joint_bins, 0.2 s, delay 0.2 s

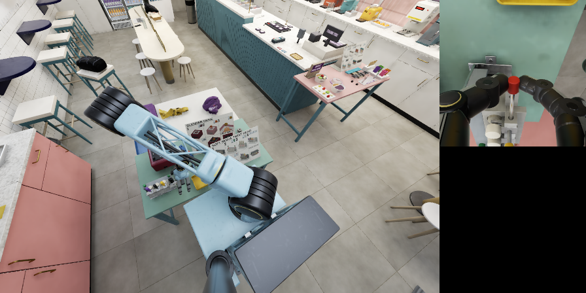R joints -37 64 -16 126 123 30 90, 473 222 130, 2 23 -97, -100 9 0, 8, tips 0 -16 175, 30 95 176, 0 16 177, -30 94 176. Torso joints 866. Base. Camera 0 168 1164, 47 -28 -84, -51 -86 0

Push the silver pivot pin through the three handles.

127 127 131 125 128 124 132 0 128 127 129 128 128 128 128 128 128 128 128 128 128 128 128 128
